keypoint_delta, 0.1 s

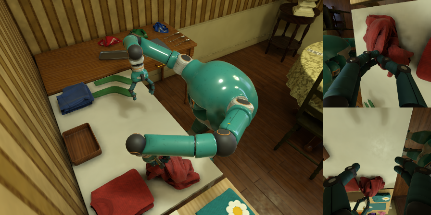R -104 740 842, 10 98 -14, 85 -1 52, 80, tips 0 -49 145, 12 48 146, -12 48 147. L 5 811 492, 42 87 26, -74 50 -46, 0, tips 0 8 145, 12 -3 146, -12 -5 148. Base. Camera 958, 0 71 71, 100 1 0

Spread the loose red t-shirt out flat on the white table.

R500500500496501498503501503t500500500i500500500m500500500 L505473505484507491485510492t500471481i500522487m500526485 B500500500
